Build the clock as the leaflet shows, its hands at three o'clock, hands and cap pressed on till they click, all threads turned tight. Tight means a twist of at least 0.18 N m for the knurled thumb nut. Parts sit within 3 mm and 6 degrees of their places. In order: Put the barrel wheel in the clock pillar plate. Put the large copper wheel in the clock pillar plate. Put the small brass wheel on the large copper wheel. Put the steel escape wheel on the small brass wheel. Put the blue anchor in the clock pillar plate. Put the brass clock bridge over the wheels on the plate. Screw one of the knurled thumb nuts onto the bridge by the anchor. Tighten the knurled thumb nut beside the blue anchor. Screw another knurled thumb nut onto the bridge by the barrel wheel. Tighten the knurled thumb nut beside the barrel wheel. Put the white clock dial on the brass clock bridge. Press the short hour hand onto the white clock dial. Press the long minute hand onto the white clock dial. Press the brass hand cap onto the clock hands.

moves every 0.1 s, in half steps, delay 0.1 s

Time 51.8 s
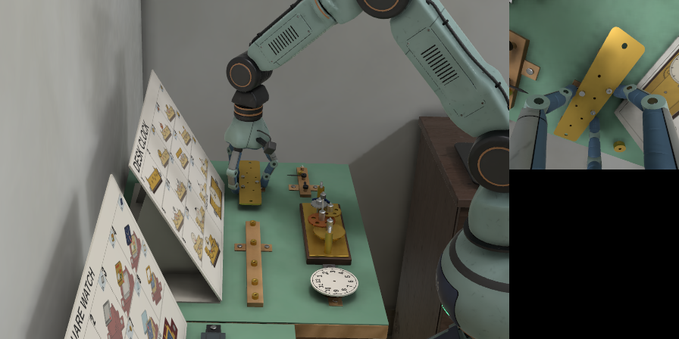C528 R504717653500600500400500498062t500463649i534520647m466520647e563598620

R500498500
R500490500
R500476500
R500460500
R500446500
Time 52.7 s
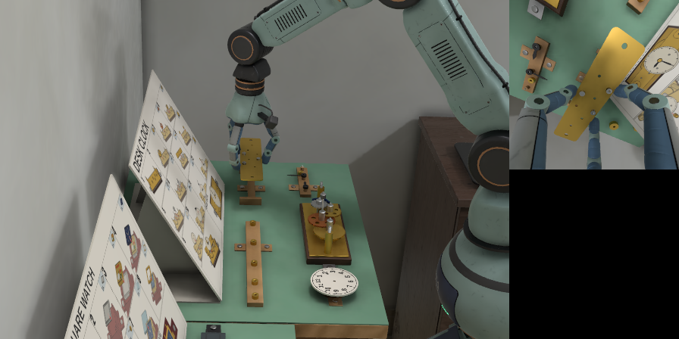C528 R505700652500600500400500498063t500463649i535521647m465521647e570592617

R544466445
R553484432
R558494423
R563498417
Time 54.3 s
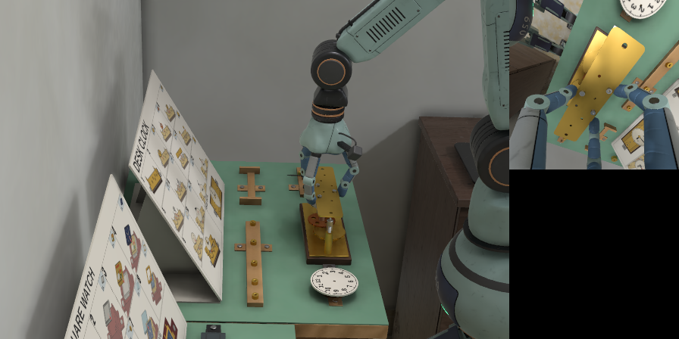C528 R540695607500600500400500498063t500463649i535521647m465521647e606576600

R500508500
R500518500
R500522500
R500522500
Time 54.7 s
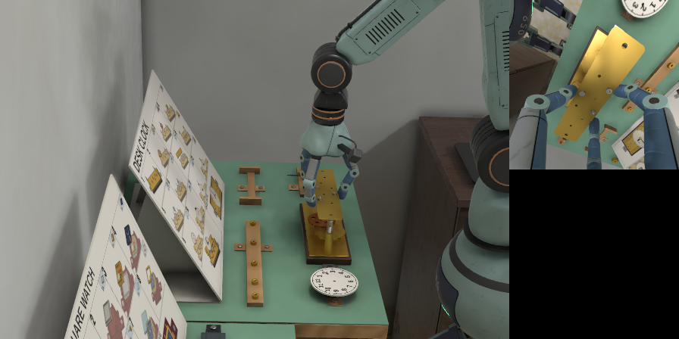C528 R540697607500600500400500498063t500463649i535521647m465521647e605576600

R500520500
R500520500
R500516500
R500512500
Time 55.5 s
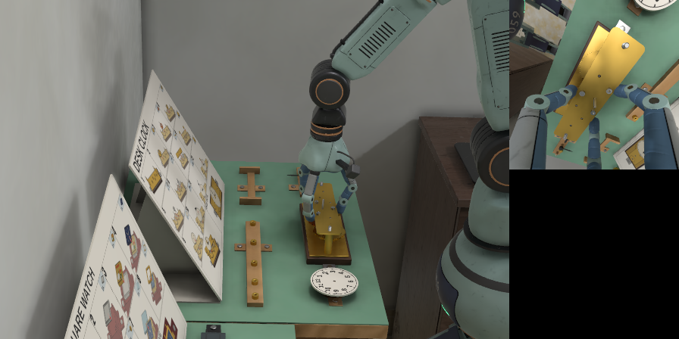C528 R540705607500600500400500498063t500463649i535521647m465521647e598578600

hold
R500502500t500504499i499500500m501500500
Rt500501500i500499500m500499500
Rt500498500i502501500m498501500
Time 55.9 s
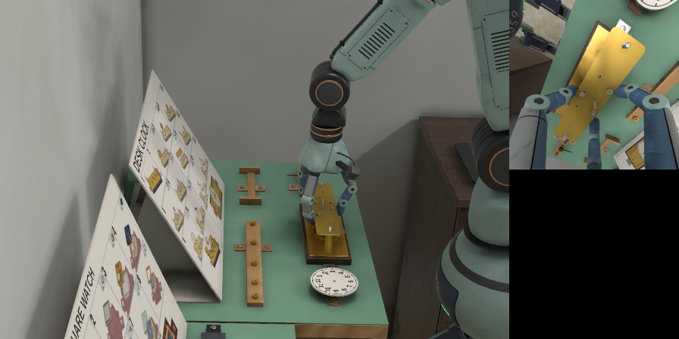C528 R540705607500600500400500498063t500462649i535521647m465521647e598578600

R500500500t500495500i505502500m495502500
Rt500485498i510505500m490505500
Rt500486497i512506500m488506500
Rt500493498i506503500m494503500
Rt500500499i500499500m501499500
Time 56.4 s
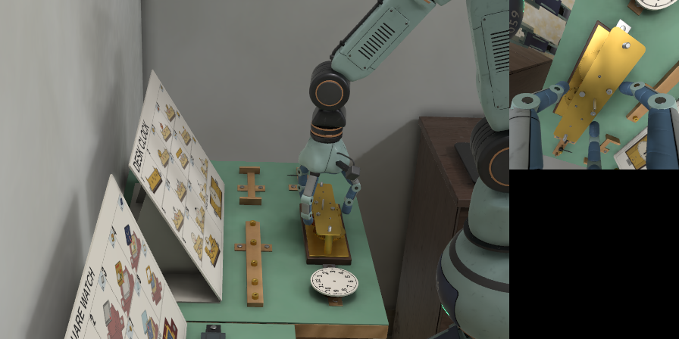C528 R540705607500600500400500498088t500449647i545526647m455526647e598578600

Rt500503500i497498500
Ri497498500
hold
hold
R500494500
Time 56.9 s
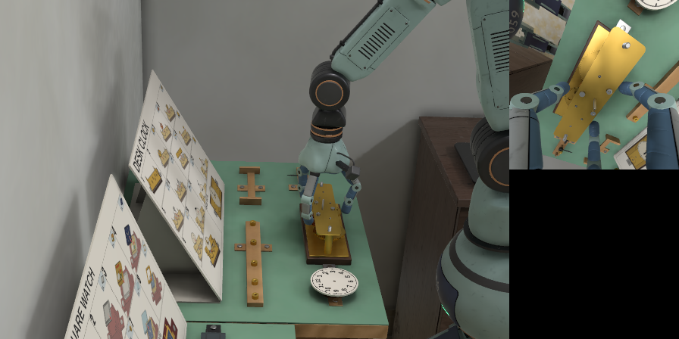C528 R540705607500600500400500498082t500451647i543525647m458525647e598578600

R500486500
R500474500
R500462500
R500454500
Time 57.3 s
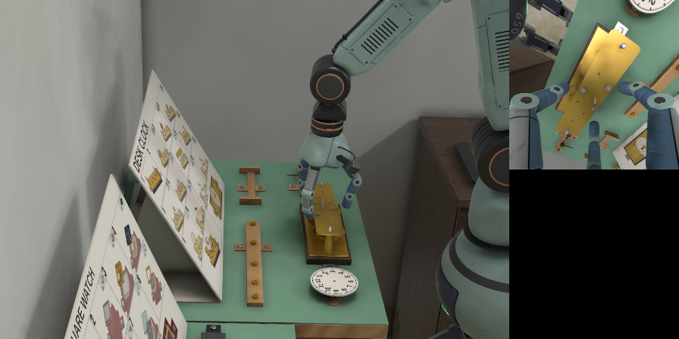C528 R540701607500600500400500498082t500451647i542524647m458525647e601577600

R503456500
R500470500
R499486501
R500498500
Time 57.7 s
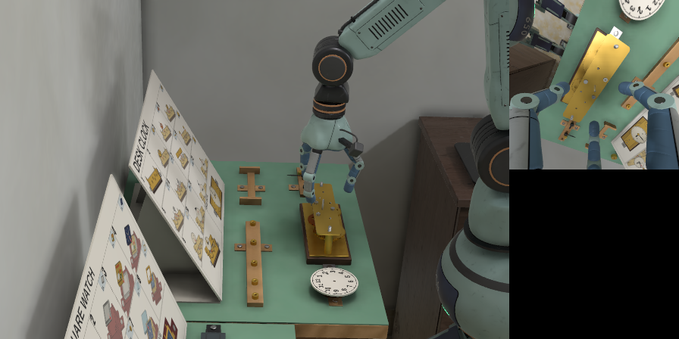C528 R540693607500600500400500498082t500451647i542524647m458525647e607576600

hold
hold
hold
R496492507500472500500t500506500i495497500m505497500
R490486518499444501500t500512500i490494500m510494500
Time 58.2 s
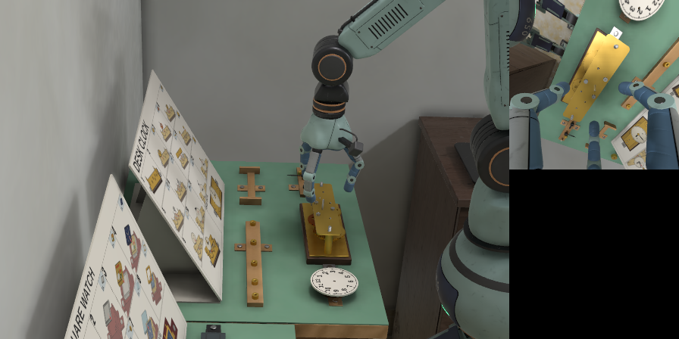C528 R540693607500600500400500496082t500451647i542524647m458525647e608576600

R479488538499434501500t500512500i490494500m510494500
R469496556500434500500t500513500i490494500m511494500
R459500573501434499500t500512500i489494500m511494500
R451502588501432501500t500507500i491495500m506496500
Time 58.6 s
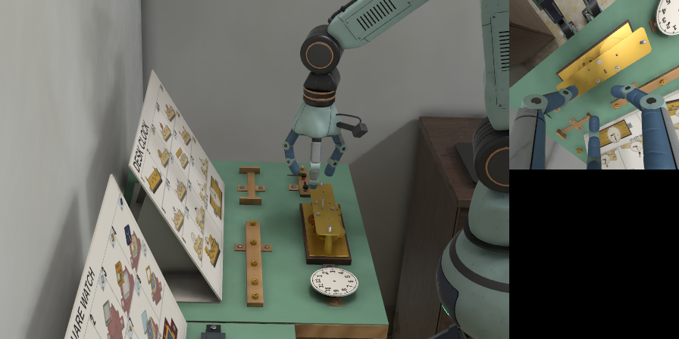C528 R535691616500600499414500449053t500467647i531518647m470518647e604576600

R450500595501432501500t500505500i495497500m505497500
R450500592501434501500t500504499i498499499m503498499
R449500594501434501500t500507497i494496497m508495497
R447500595501434501500t500500499i499499500m501499500
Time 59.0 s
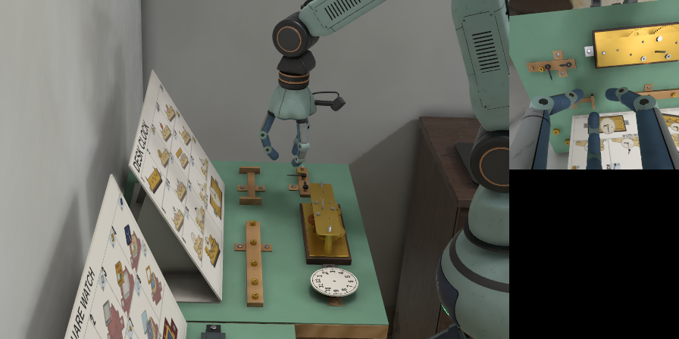C528 R524691637500600499449499414038t500474647i524514646m476514646e591580605

R449500596501432501500t500498501i500500501
R450500592501434501500
R446502591501434501500
R438504587503434503500
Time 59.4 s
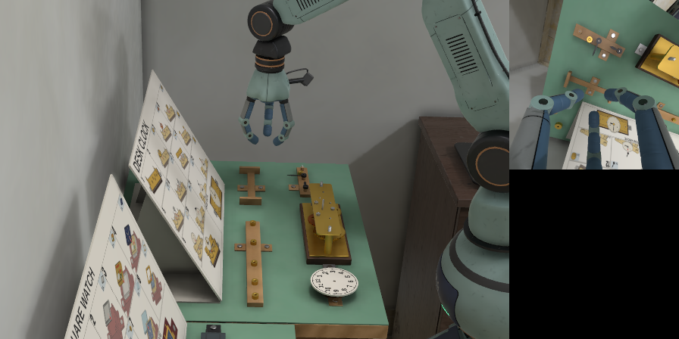C528 R513691657500600499497499400037t500474647i523513647m477513647e579587615

R426506573503440503500
R415510553501450501500
R407514529501470501500
R401518511
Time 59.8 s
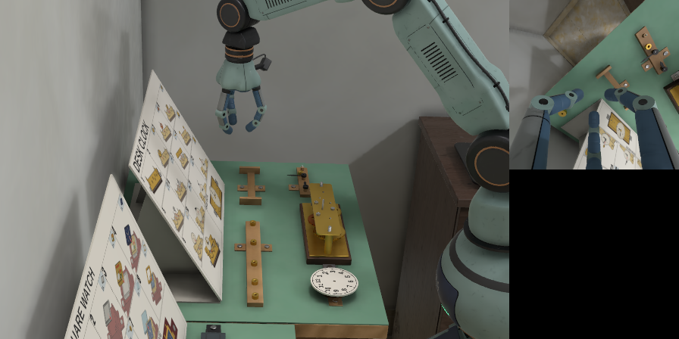C528 R496693672500600499537499407037t500474647i523513647m477513647e566598626

R411522501
R428532500
R450548499
R472560499
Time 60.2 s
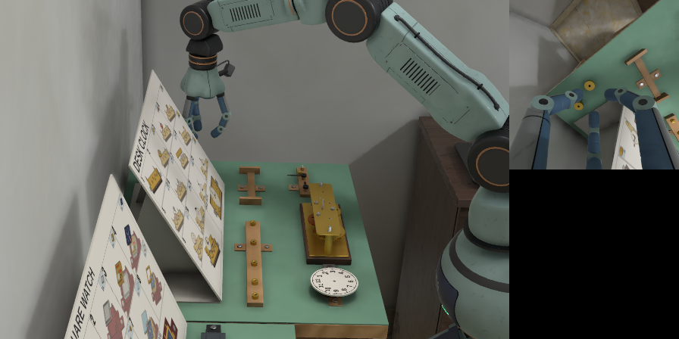C528 R478699672500600500539500408037t500474647i523513647m477513647e553613631

R487554499
R496542499
R501524499500500500500
hold
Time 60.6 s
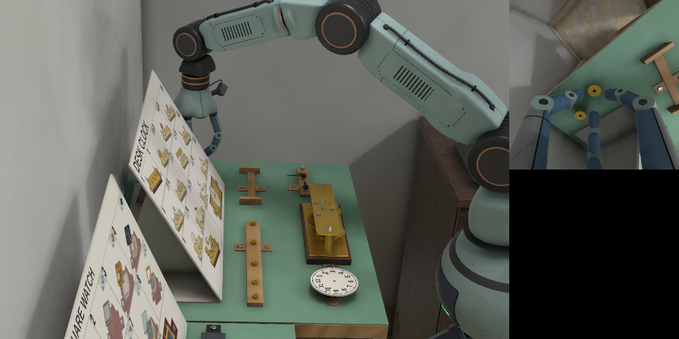C528 R476710672500600500539500408037t500474647i523513647m477513647e548620632

hold
hold
hold
R500512500
R499524501
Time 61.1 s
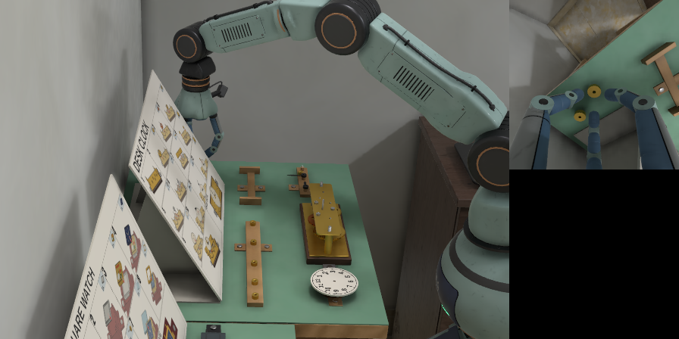C528 R476710672500600500539500408037t500474647i523513647m477513647e548620632

R499530501
R500530500
R501526499
R500520500
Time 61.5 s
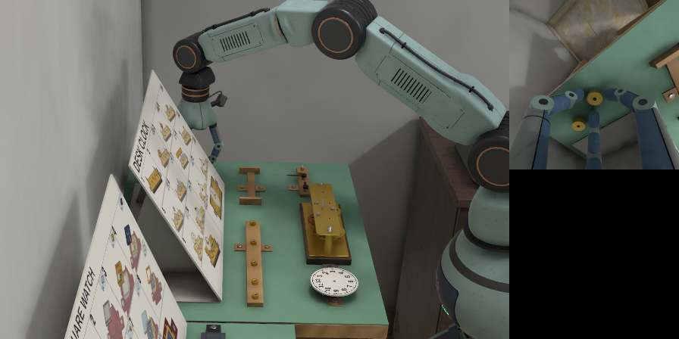C528 R476716672500600500539500408037t500474647i523513647m477513647e547623633

hold
R500504500
hold
hold
Rt500506500i495498500m505498500
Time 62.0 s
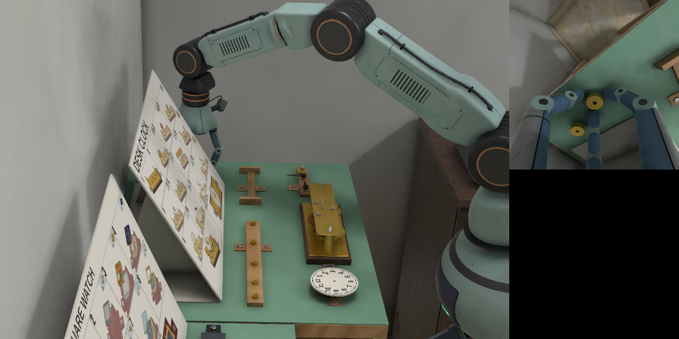C528 R476718672500600500539500408037t500474647i523513647m477513647e547624633

hold
Rt500506500i495497500m505497500
Rt500506500i495497500m505497500
Rt500506500i495497500m505497500
